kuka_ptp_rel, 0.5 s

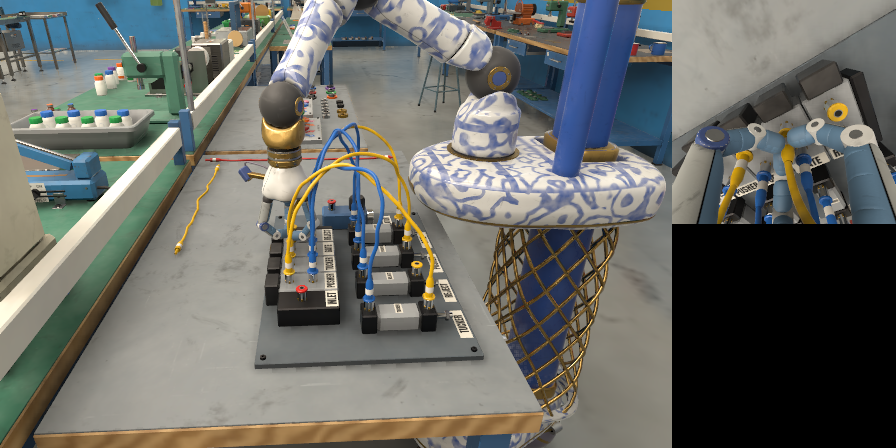R joints 5 55 47 96 -49 52 -147, 496 230 873, 0 0 -100, -87 -49 0, 7, tips 0 -8 128, 12 5 132, -12 5 132. Torso joints 568. Base. Camera 451 1046 1309, -5 -89 -45, -100 6 -1

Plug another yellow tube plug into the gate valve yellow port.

PTP_REL {A1 0.24, A2 -0.49, A3 0.35, A4 0.07, A5 0.36, A6 0.37, A7 -0.22}
GRIP(6.0)
SET_thumb({thumb_x 0.0, thumb_y -12.9, thumb_z 7.8})
SET_index({index_x 25.6, index_y 13.5, index_z 24.4})
SET_middle({middle_x -25.4, middle_y 12.0, middle_z 24.3})
